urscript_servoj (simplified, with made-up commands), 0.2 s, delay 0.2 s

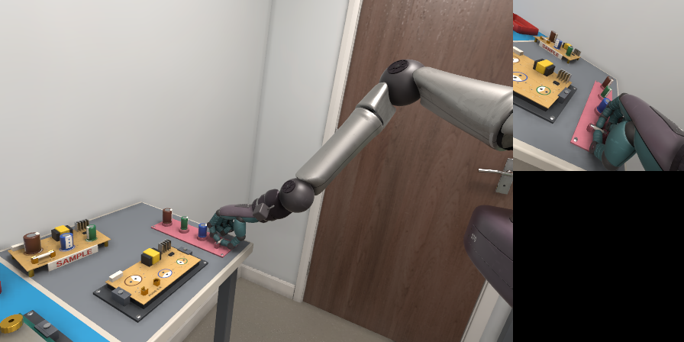R joints 54 75 41 102 -1 -31 -42, 609 -124 7, 29 9 -95, 95 -18 27, 0, tips 18 36 107, 19 54 108, 6 43 74, -10 40 66, -22 40 59. Torso joints 751. Camera 388 404 358, 26 -93 -26, -95 -30 12
servoj([0.9432, 1.3008, 0.7208, 1.7884, -0.0091, -0.5462, -0.7382])
rq_move(255)
set_thumb([0.018, 0.036, 0.107])
set_index([0.019, 0.054, 0.108])
set_middle([0.006, 0.043, 0.074])
set_ring([-0.010, 0.040, 0.066])
set_little([-0.022, 0.040, 0.059])
set_torso([0.751])

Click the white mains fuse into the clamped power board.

servoj([0.9454, 1.2880, 0.7222, 1.7949, -0.0033, -0.5413, -0.7369])
set_thumb([0.019, 0.040, 0.103])
set_index([0.020, 0.050, 0.104])
set_middle([0.006, 0.043, 0.071])
set_ring([-0.010, 0.040, 0.063])
set_little([-0.021, 0.040, 0.056])
